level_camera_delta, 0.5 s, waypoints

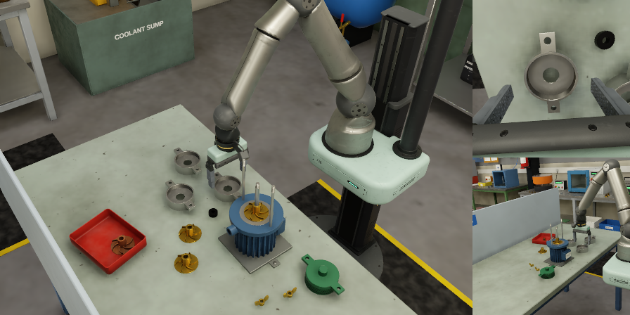R -21 1045 1098, 0 100 0, -80 0 -60, 106. Base. Camera 1117, 0 66 75, 100 -1 0

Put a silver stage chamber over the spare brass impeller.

R500534500 B500500500
